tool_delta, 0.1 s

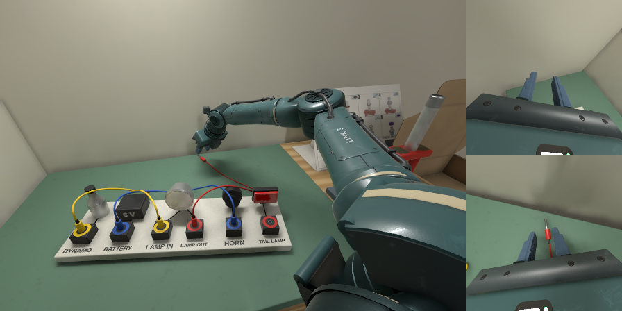R -118 391 675, -40 81 43, 75 2 66, 31. L -411 155 149, -87 43 23, 26 0 97, 31. Base. Head -43 32. Camera 453, 0 53 85, 100 0 0

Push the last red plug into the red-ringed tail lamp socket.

R495502507500500500500 L500500500 B500500500
